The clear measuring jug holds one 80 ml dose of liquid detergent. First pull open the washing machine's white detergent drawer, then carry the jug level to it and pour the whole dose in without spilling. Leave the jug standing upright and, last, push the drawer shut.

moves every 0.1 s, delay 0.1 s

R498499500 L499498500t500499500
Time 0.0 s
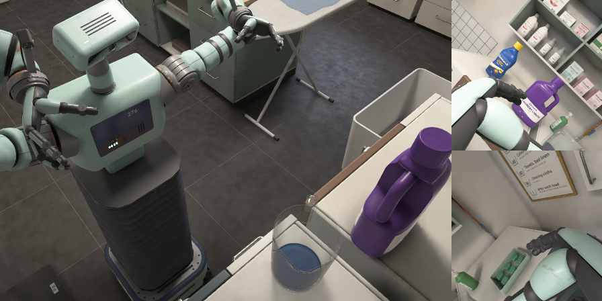C549 R440608353593525474468524408080t513490603i518589604m503590605e354630353 L519625446487499401401494513081t513510603i518411604m503411605e514675543

L505501497499500499500t500494501i500506501m500506500
R499498501 L515504492499501497500t500489501i500511501m500512500
L524510487499501495500t500485501i500512501m500512500
L531518482499501492500t500488500i500511500m500512500
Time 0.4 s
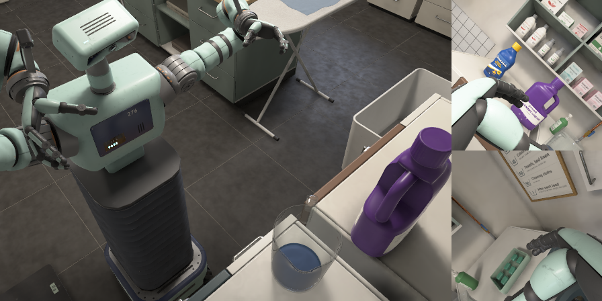C549 R440608353593525474468524408080t513490603i518589604m503590605e354630353 L525627443486499401401498514066t513500605i518422606m503421605e515677543

R499499500 L531526479499502490500t500489500i500511500m500512500
L526532478500503488500t500494500i500510500m500512500
L518536477502504486500t500494500i500504500m500505500
L510539477503505485500t500496500i500504500m500504500
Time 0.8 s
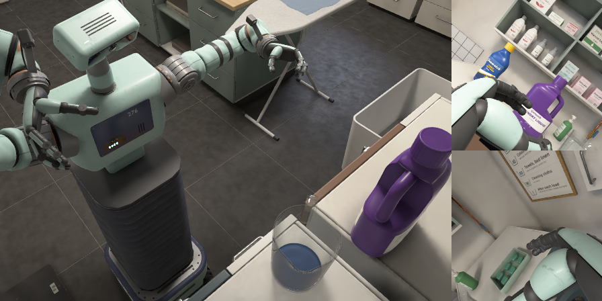C549 R440608353593525474468524408080t513490603i518589604m503590605e354630353 L536639434482501402402513518044t513490605i518433606m504433605e515682543

L502540476503506485500t500496500
L495539474503507485500t500496499i500505499m500503499
L490538472503506485500t501486498i500511498m500506499
L487536471503506484500t499500500i500499500m499500500
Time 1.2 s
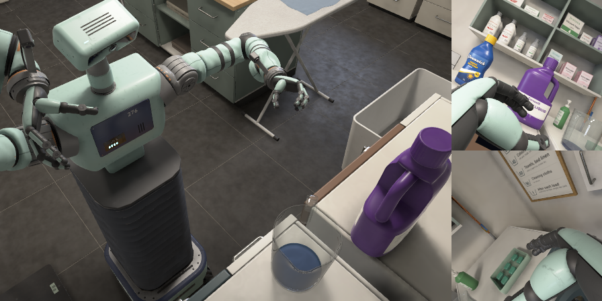C549 R440608353593525474468524408080t513490603i518589604m503590605e354630353 L537658423474510404410534528035t513484604i518437605m504437605e518688539

L486533469503505484500t500503501i500496501m500498501
L485531466503504484500i500495501
L484528464503503483500t500503500
L484525462503501483500
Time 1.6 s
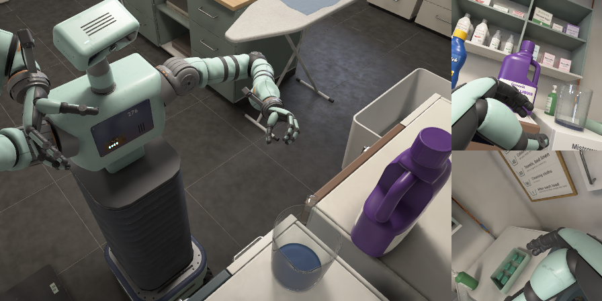C549 R440608353593525474468524408080t513490603i518589604m503590605e354630353 L531673408472521406423553535036t513484605i518436606m503436606e524700528

L485524461503500483500
L484522460503499483500
L483521459504499484500
L483520459504498484500e505513457
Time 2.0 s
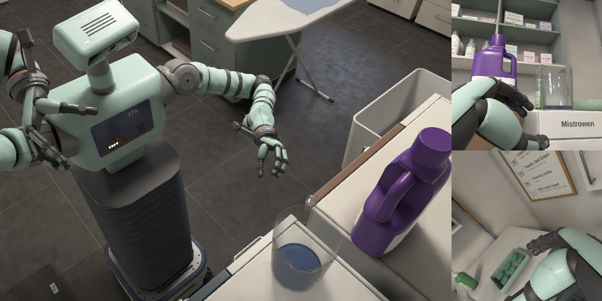C549 R440608353593525474468524408080t513490603i518589604m503590605e354630353 L525685390478532408439569538037t513486604i518436606m504436606e529712510

L482519460504498484500
L481518460504498485500
L481516464504498487500
L483513469504498489500
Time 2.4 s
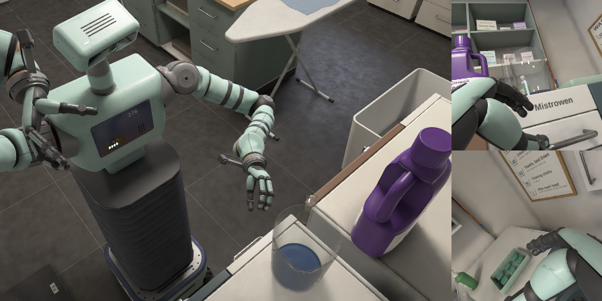C549 R440608353593525474468524408080t513490603i518589604m503590605e354630353 L516695370490542410457580542037t513486604i518436606m504436606e529719487

L488508480503498492500
L495502493502499497500
hold
L501498502500500500500
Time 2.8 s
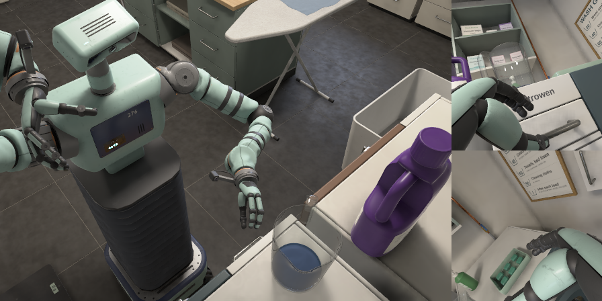C549 R439608352593525474468524408080t513490603i518589604m503590605e354630353 L513698364494545411462581544037t513486604i518436606m504436606e528720481

hold
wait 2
L499498501
L499497502
hold
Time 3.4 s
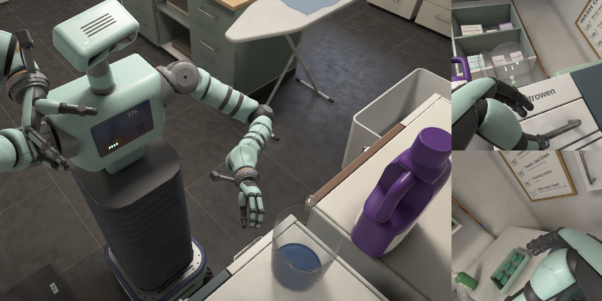C549 R440608352593525474468524408080t513490603i518589604m503590605e354630353 L513698364494545411462581544037t513486604i518436606m504436606e528720481

hold
L499499500
L499501497
L498503493
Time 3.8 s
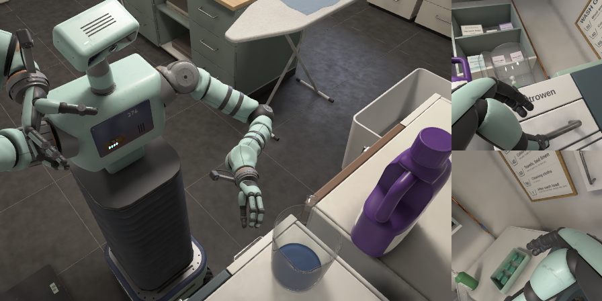C549 R440608353593525474468524408080t513490603i518589604m503590605e354630353 L513698364494545411462581544037t513486604i518436606m504436606e528720480

L498506486
L497509480t500497500i500504500m500504500
L497510479t500495500i500506500m500506500e493505481
L498510481t500495500i500506500m500506500
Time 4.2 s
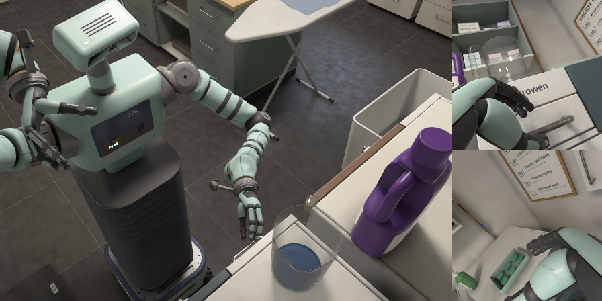C549 R440608353593525474468524408080t513490603i518589604m503590605e354630353 L512702356494545411462581544032t513483604i518440606m504439606e525723473

L499506486t500495500m500504500
L499503492t500498499i500503499m500502499
L499501497t501488497i500509497m500505498
Lt500499500i500501500m500501500
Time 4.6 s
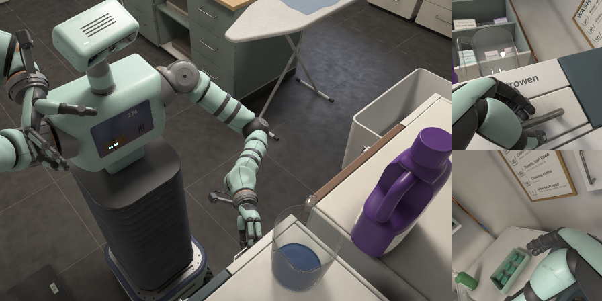C549 R439608352593525474468524408080t513490603i518589604m503590605e354630353 L512705351494545411462581544020t513477603i518446604m504444605e524724469

Lt500493499i500504499m500503499
L499498502t499503502i500498502m500500501
Lt499499501i500502501m500504501
Lt500499501i500502501
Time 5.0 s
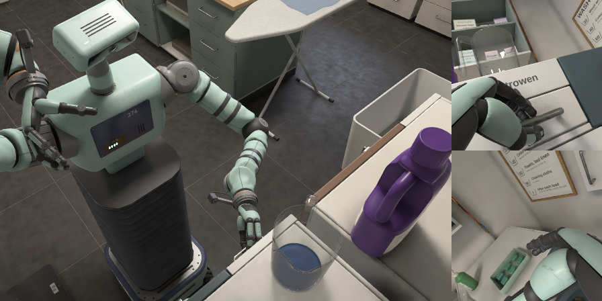C549 R439608353593525474468524408080t513490603i518589604m503590605e354630353 L512705351494545411462581544016t513475604i518447606m504446605e524724469

Lt500496500i500506500m500505500
Lt500495500i500506500m500506500
Lt500495500i500506500m500506500
Lt500501500i500506500m500506500
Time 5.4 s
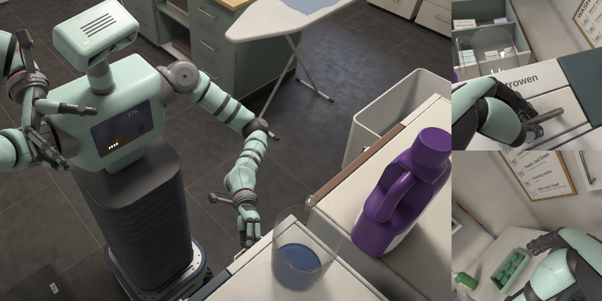C549 R440608353593525474468524408080t513490603i518589604m503590605e354630353 L512705351494545411462581544006t513471605i518453606m504453606e524724469

Lt500498499i500503499m500502499
Lt502483494i499512495m500504497
Lt504469485i498520489m500508495
Lt505463478i498525484m501510493
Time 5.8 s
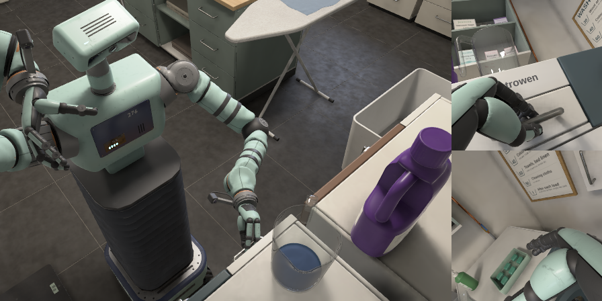C549 R440608352593525474468524408080t513490603i518589604m503590605e354630353 L512705351494545411462581544000t513468604i518455606m503459603e523724469

L499497502t505466480m501507496
Li498525486
Li498522487
Lm499505498
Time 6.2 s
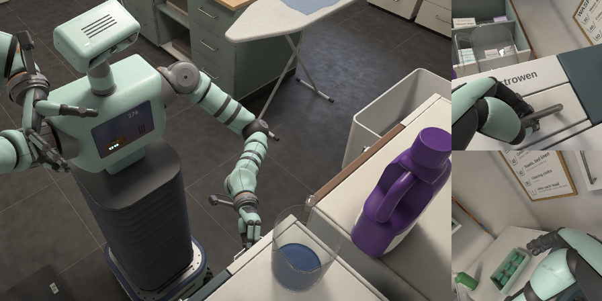C549 R440608352593525474468524408080t513490603i518589604m503590605e354630353 L513706350494546411462581544000t513465603i517458604m505462601e523725469

R500498503t500502501i500498501m500497500 L496494505i498523486
R510500500499497503500t500508501i500492501m500492500 L492494511499501499500
R521502498498494506500t500511501i500489501m500488500 L486494517498501498500
R533504496497491508500t500513500i500488500m500488500 L482494523497500497500
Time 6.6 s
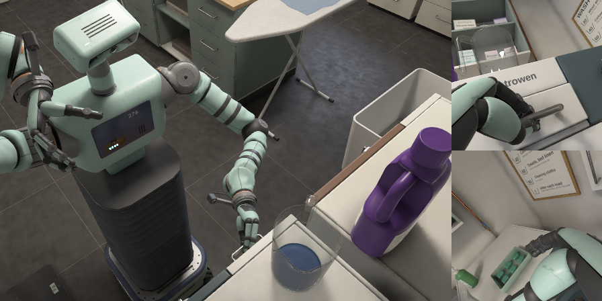C549 R443609351593528477470522407076t513495604i518583606m503584605e355630352 L511706353494545411463582544000t513465603i518459604m505463601e523725470

R542506494497489510500t500511500i500489500m500488500 L479494527496500497500
R546508493497488511500t500512500i500489500m500488500 L478495528496500497500e494512517
R547510493496487510500t500514500i500489500m500488500 L477495528496501497500e494510518
R546511493496486509500t500502500i500499500m500498500 L477495529496501497500e492511518
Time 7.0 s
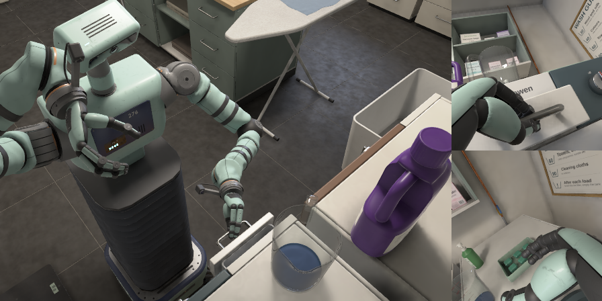C549 R462613348590542491483514402046t513510605i518568606m503569605e368630350 L502706362497540408466586539000t513466603i517459604m505463601e519732477

R545511493496486508500t501511498i500494499m500497499 L477495529496501497500e491511518
R546512493495485507500t500501500i500497500m500497500 L477495529496500497500e491511518
R546513492495485507500t500503500i500495500m500495500 L478495528497500497500e491510517
R546514491495484506500t500504500i500497500m500499500 L480496525497501497500e492508515
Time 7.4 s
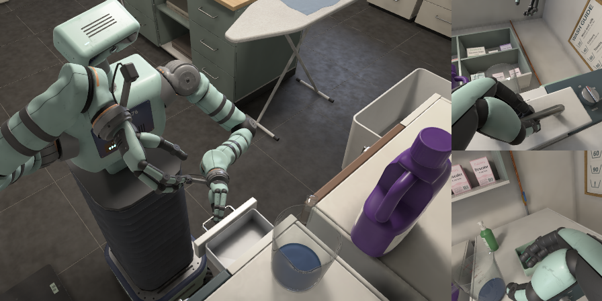C549 R486620344583555509507507400033t513517604i518562605m503563605e387634347 L492705375499534406470590533000t513466603i517460604m505464601e513739487

R545514491495484505500t501520495i500487497m500494498 L484496521498501497500t505467480e494505512
R545515491495484503500t500503500i500497500m500498500 L491496513e498502507
R545516492495484502500t499495501i500503501 Le501499502
R545518493494484501500t499490502
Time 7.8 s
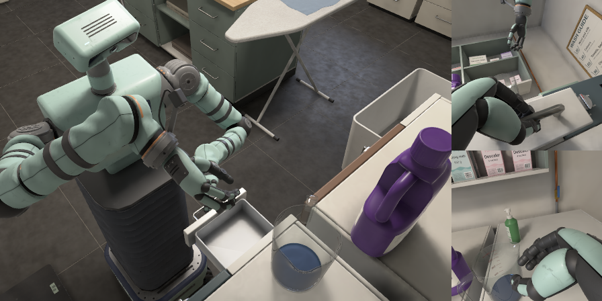C549 R506628340575562525531501405022t513524604i518557605m503560605e403640348 L487705379499533405473591532000t513466603i517460604m505464601e510742490

R544518495494484500500
R537516499494487499500i500501500
R529513503495490498500
R515506504497494498500 L499495503500500500500
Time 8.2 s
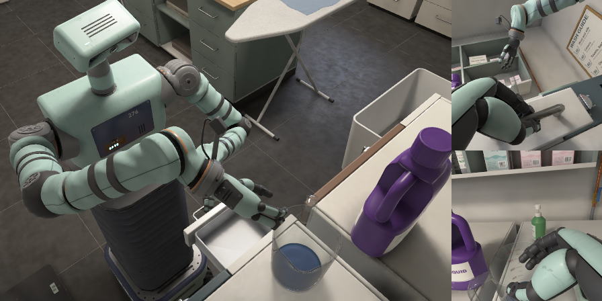C549 R522635338569564534548495412029t512518604i518561606m503560605e414646352 L488705379499533405473591532000t513466603i517460604m505464601e510742490

hold
R498498502
hold
hold
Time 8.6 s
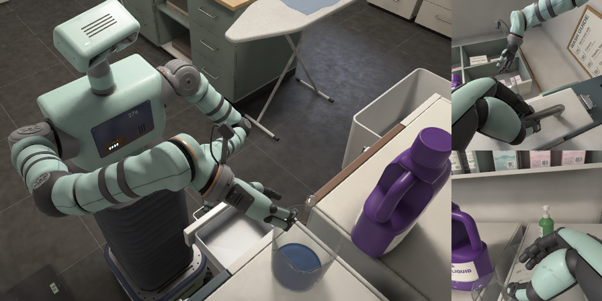C549 R525637339568564535551493414029t512518604i518561606m503560605e418647353 L488705379499532405473591531000t513466603i517460604m505464601e510742490

hold
hold
R497497503
R496496504
R496496505
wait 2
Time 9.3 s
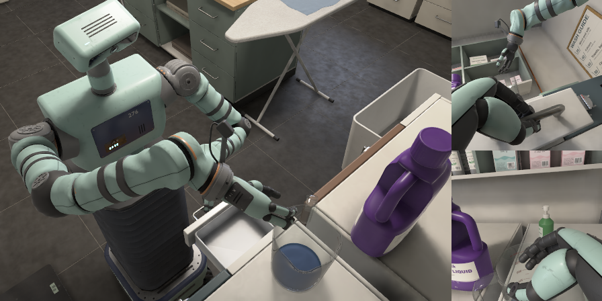C549 R524636339568564535551493414029t512518604i518561606m503560605e417647353 L488705379499532405473591531000t513466603i517460604m505464601e510742490

hold
R498501503
R499505504t500503500i500496500m500498500
R501510504t501504500m500499500
R502514504t502516496i500489497m500495498
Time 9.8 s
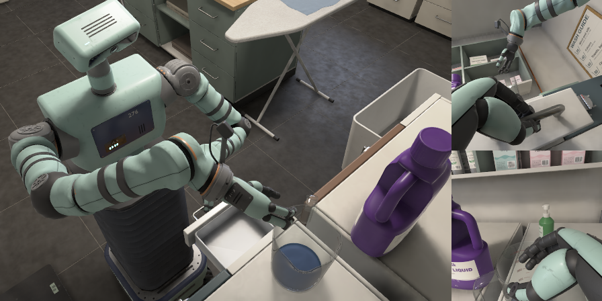C549 R525638340568564535551493414027t512520604i518559606m503559605e417649352 L488705379499532405473591531000t513466603i517460604m505464601e510742490

R501516505t500503500i500498500m500496500
R501515505t501510497i500492498m500496499
R501513505t499495502i500503501m500500501
R501512505t500503499i500497499m500499500
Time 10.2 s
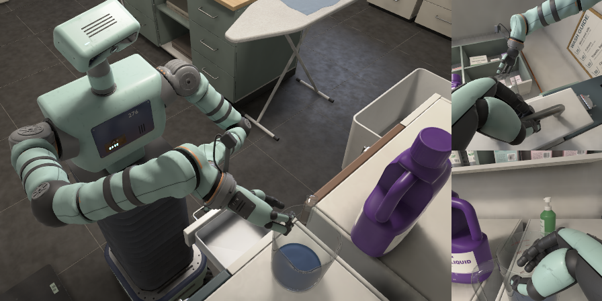C549 R526646341568564535551493414011t514529603i518551604m504555604e417653350 L488705379499532405473591531000t513466603i517460604m505464601e510742490

R501508504t499494502i500504501m500500501
R500504503i500503501
R498501503
hold
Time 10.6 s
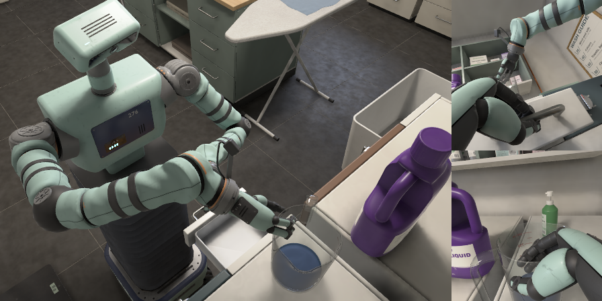C549 R527650341568564535551493414016t513525604i518554605m504555605e417654349 L488705379499532405473591531000t513466603i517460604m505464601e510742490

hold
Rt500504500i500497500m500497500
Rt500506500i500495500m500495500
Rt500506500i500494500m500495500
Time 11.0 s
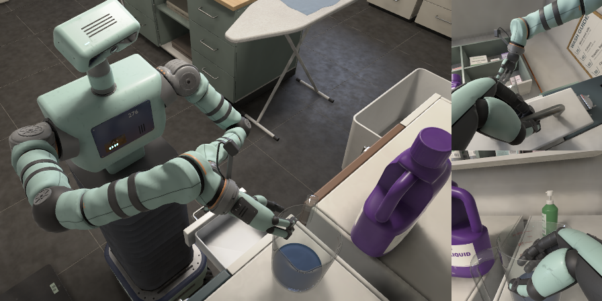C549 R527650341568564535551493414016t513525605i518554606m504554605e416654349 L488705379499532405473591531000t513466603i517460604m505464601e510742490

Rt500506500i500494500m500495500
Rt500505500i500494500m500495500
Rt500505500i500494500m500495500
Rt500506500i500498500m500494500
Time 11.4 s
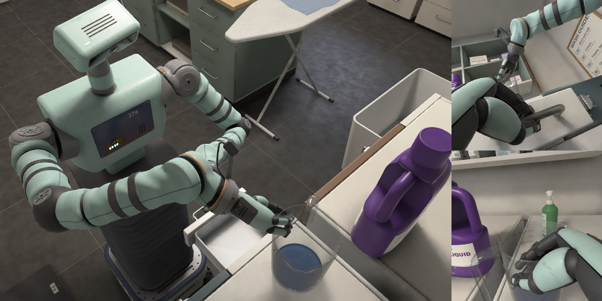C549 R527650341568564535551493414003t513532605i518547606m504548606e416654349 L488705379499532405473591531000t513466603i517460604m505464601e510742490

R498498503496498497500t500502499i500497499m500499499
R498498503491497495500t502516493i499488495m500495497
R498498503488496493500t504529484i498479489m500491494
R497497503487495492500t504532481i497477487m501489494
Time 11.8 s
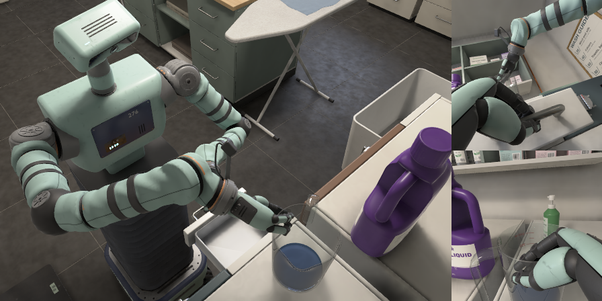C549 R527650341570564532553483417000t513534605i518545606m503545605e414657347 L488705379499532405473591531000t513466603i517460604m505464601e510742490

R497495503486494492500t503526486i498480490m501492496e495513493
R497492503487495493500t503527485i498479489e498512496
R498487503492497495500t503530482i498476487m499491495e501503500
R498483503t503533479i498474484m500491494e503495503
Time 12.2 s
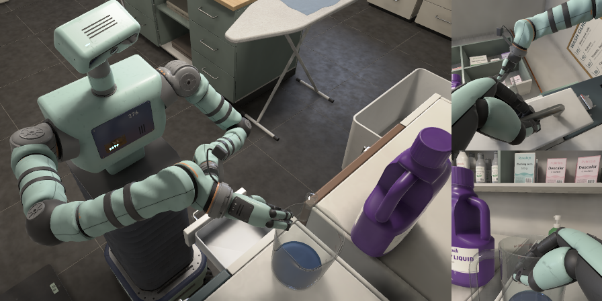C549 R527648341575561525556463426000t515535604i517546606m504544604e413660345 L488705379499532405473591531000t513466603i517460604m505464601e510742490

R498481503t503534477i498472483m500491494 Lt505467479
R498481503499500499500t503534478
R498486503
hold
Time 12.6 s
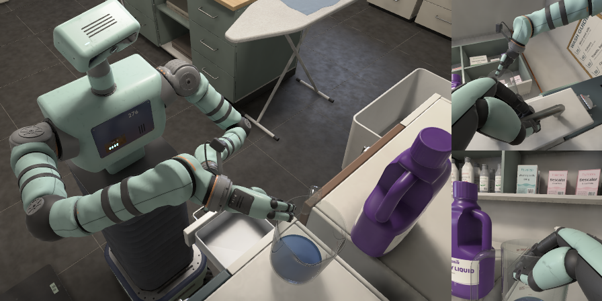C549 R527642341575561525556461427000t515536604i517546606m504543604e413657346 L488705379499532405473591531000t513466603i517460604m505464601e510742490

hold
hold
R492496513499499500500
R486496524499498500500t501533478m500492495
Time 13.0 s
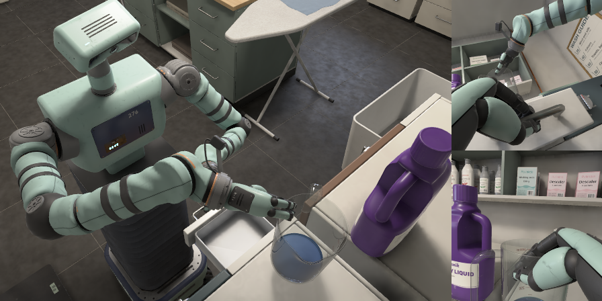C549 R527641342575561525556461427000t515536604i517546606m504543604e412656346 L488705379499532405473591531000t513466603i517460604m505464601e510742490

R481497531500495499500
R476499535500492499500
R472501539500492500500
R471502541500493500500
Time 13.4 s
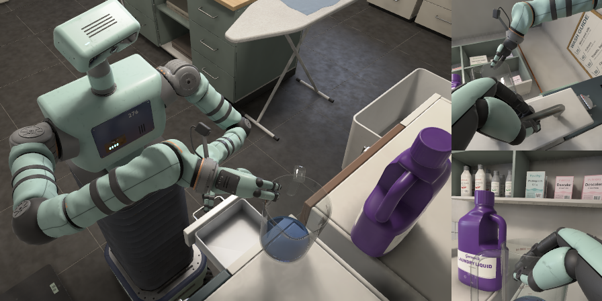C549 R518641355574560531561460432000t515536604i517546606m504544604e405657342 L488705379499532405473591531000t513466603i517460604m505464601e510742490

R472502539500494500500
R475501536499495501500
R480500528499495501500e494503497
R485499520500496500500e496505497
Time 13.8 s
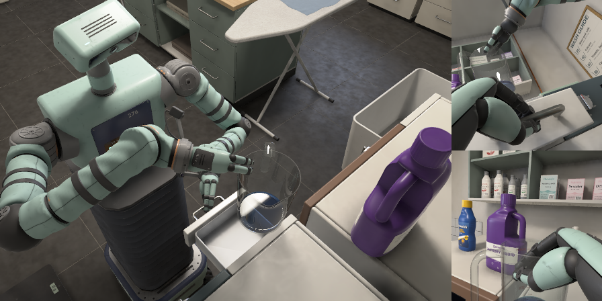C549 R507643370571561536567460437000t515536604i517546606m504543604e399657339 L488705379499532405473591531000t513466603i517460604m505464601e510742490

R491499512500497500500
hold
Rt500533479
hold
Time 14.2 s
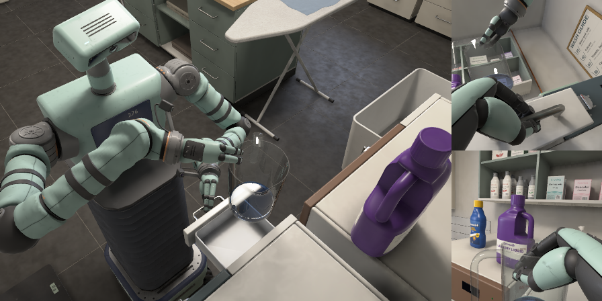C549 R504643374569561539569461439000t515536604i517546606m504543604e398657339 L488705379499532405473591531000t513466603i517460604m505464601e509742490

hold
hold
hold
R499498503
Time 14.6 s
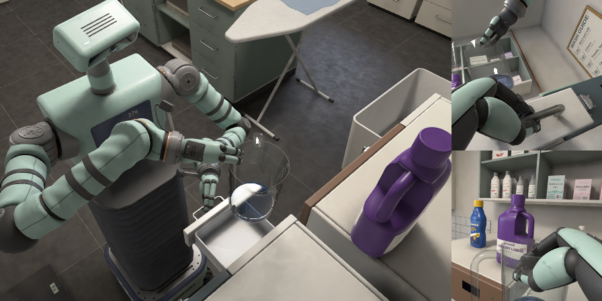C549 R504643373569561539569461439000t514536604i517546606m504544604e398657339 L488705379499532405473591531000t513466603i517460604m505464601e509742490

hold
hold
hold
R498495503507499500500
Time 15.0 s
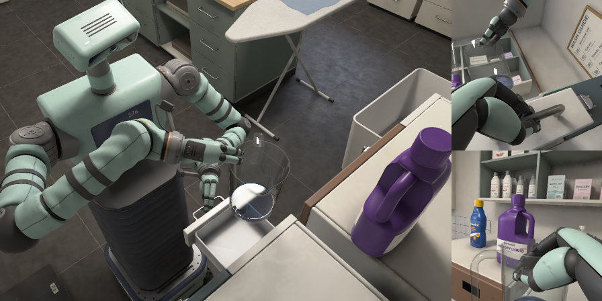C549 R505644374569561539569461439000t514536604i517546606m504544604e398657339 L488705379499532405473591531000t513466603i517460604m505464601e509742490

R497492505514499500500
R497493506517499500500
R497495506518498500500
R496497506518498500500t499533479i498471482m500492496
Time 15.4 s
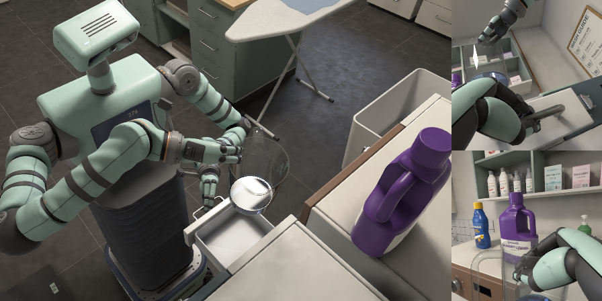C549 R504642375568552552570475433000t514536604i517546606m504544604e399661338 L488705379499532405473591531000t513466603i517460604m505464601e509742490

R496499506518499501500
R496500507518498501500
R496501507518498500500
R496503506518498500500
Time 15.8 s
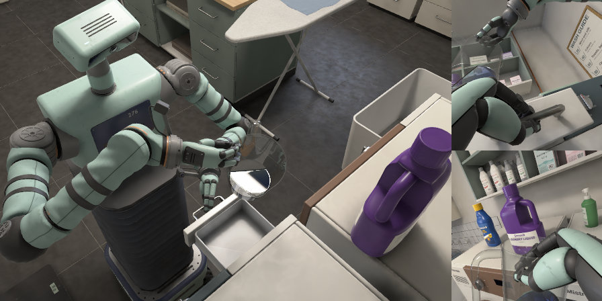C549 R503642377565536567572496431000t513536604i517546606m502544604e400667337 L488705379499532405473591531000t513466603i517460604m505464601e509742490

R495505506518498501500
R495506505519498501500
R495506505519498500500
R495507504518498500500
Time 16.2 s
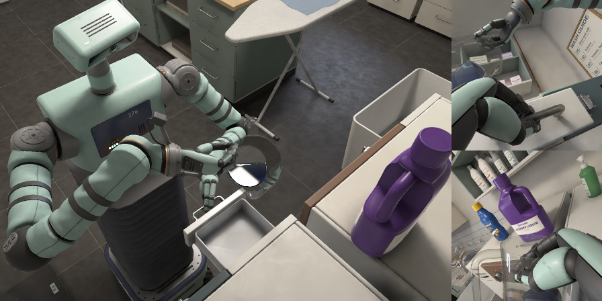C549 R502644379563519575574514434000t512536604i517546606m502544605e400673337 L488705379499532405473591531000t513466603i517460604m505464601e509742490

R495508504518498501500
R496509503518498501500
R496510503518498500500
R495510502518498500500
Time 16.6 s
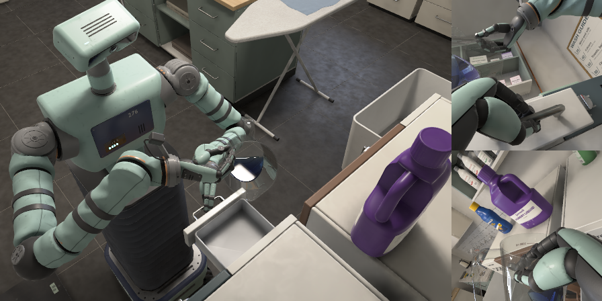C549 R500648379561496579575535444000t512536604i517546606m502544605e400687337 L488705379499532405473591531000t513466603i517460604m505464601e509742490

R496510500518497500500
R496510499519497499500m503490494
R496510498518498499500e501534508
R496510497518497500500t501533479m501491495
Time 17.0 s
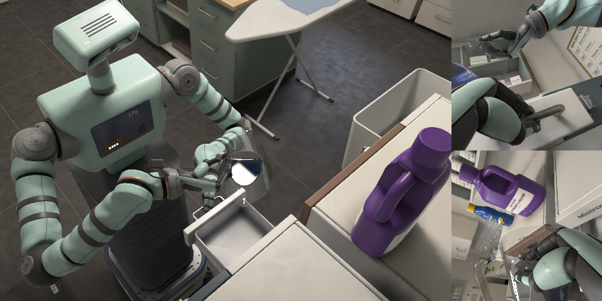C549 R499652378558476578577548457000t511535604i517545605m503545605e399696338 L488705379499532405473591531000t513466603i517460604m505464601e509742490

R497510496518497500500
R498509495517498499500i498474484
R498509495516498499500
R497508495515498499500t505534479i498475485
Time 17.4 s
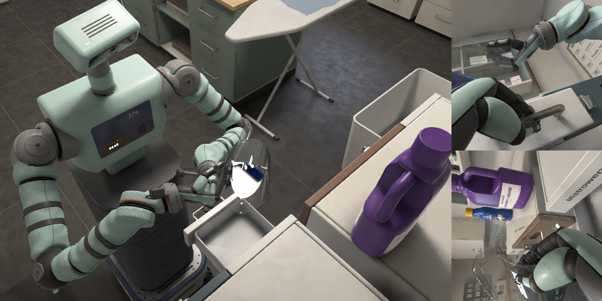C549 R498658375555454570578558476000t509534604i517543605m503545605e399712343 L488705379499532405473591531000t513466603i517460604m505464601e510742490

R497507494514498499500
R498504494513498499500
R498500493512499499500
R497497492513500499500
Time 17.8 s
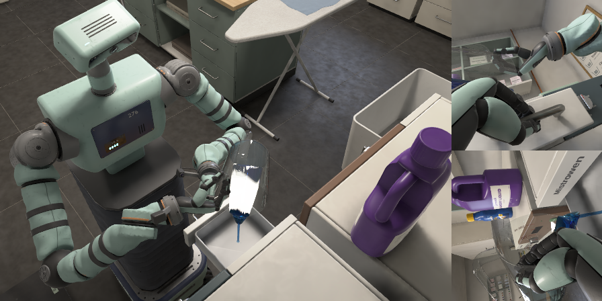C549 R498661370553440560579561491000t509534604i517543605m503545605e398719347 L487705379499532405473591531000t513466603i517460604m505464601e510742490

R496495490513501500500
R496495490512502500500t506535479i498476485
R496496490513502500500
R496497490513501500500
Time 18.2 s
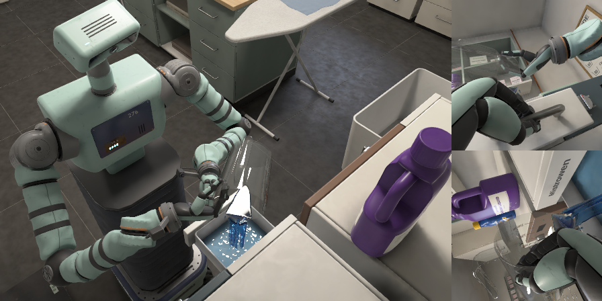C549 R497660365554432549578562500000t509534604i517542605m503545605e398721348 L487705379499532405473591531000t513466603i517460604m505464601e510742490

R496498489513501500500
R496499489513501500500t507535478
R496499490514500499500
R497500490515500498500
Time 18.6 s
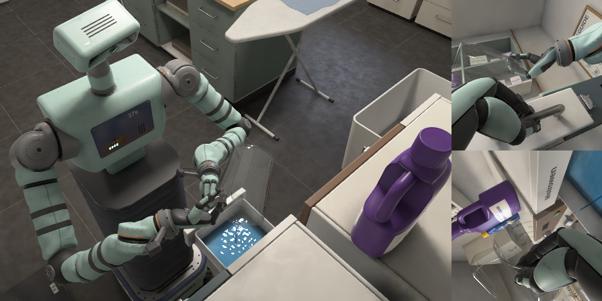C549 R496660359556424533578562512000t509534604i517542605m503546605e397725351 L487705379499532405473591531000t513466603i517460604m505464601e510742490

R497502490516499498500
R496501491515499497500t508536478m501489494
R497501492513499497500
R498500497
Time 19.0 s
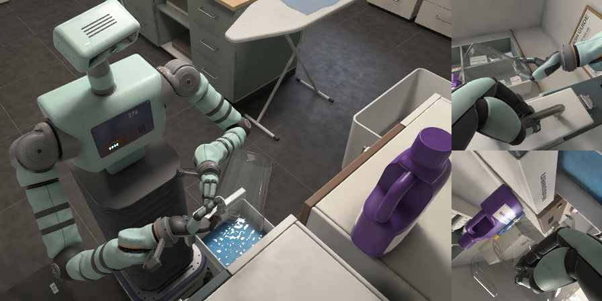C549 R495661352553416514579554528000t509534604i517542604m504546605e398731356 L487705379499532405473591531000t513466603i517460604m505464601e510742490

R498498501502500499500
hold
Rt509536477i498478486
hold
